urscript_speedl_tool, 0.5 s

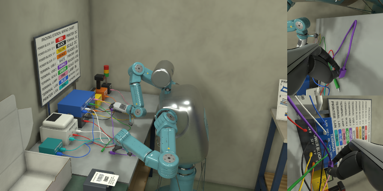R -178 879 1790, -54 49 68, -75 -64 -14, 5, tips 15 33 124, 16 60 126, 7 45 65. L -127 948 1401, -53 82 20, -36 0 -93, 0, tips 12 -44 120, 17 -54 123, 7 -44 69. Base. Camera 974, 2 40 92, 100 -4 0

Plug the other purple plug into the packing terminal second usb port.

speedl(in_tool([0.000, 0.000, 0.000, 0.00, 0.00, 0.00]), a=5) # right
rq_move(255) # right
set_thumb([-0.002, 0.001, 0.000]) # right
set_index([0.000, 0.000, 0.000]) # right
set_middle([0.000, 0.000, 0.000]) # right
speedl(in_tool([0.006, 0.023, 0.008, -0.10, -0.07, -0.16]), a=5) # left
rq_move(233) # left
set_thumb([-0.001, 0.026, 0.009]) # left
set_index([-0.005, -0.022, 0.009]) # left
set_middle([0.000, 0.000, 0.009]) # left
set_base([0.000, 0.000, 0.000])
